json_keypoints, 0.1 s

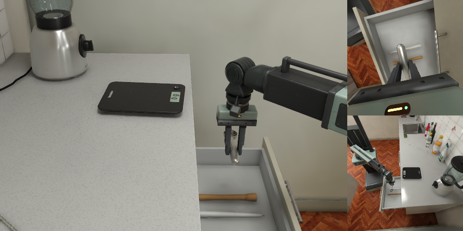R 603 362 727, -2 1 -100, 24 97 0, 25. Camera -339 771 1418, 85 -20 -49, -23 -97 1
{"arm": {"points": [605.8, 360.9, 847.3, 597.6, 339.9, 727.4, 608.1, 383.2, 727.4]}}

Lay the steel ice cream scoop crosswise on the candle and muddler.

{"arm": {"points": [606.0, 361.0, 818.6, 599.0, 345.6, 698.7, 606.9, 377.9, 698.7]}}
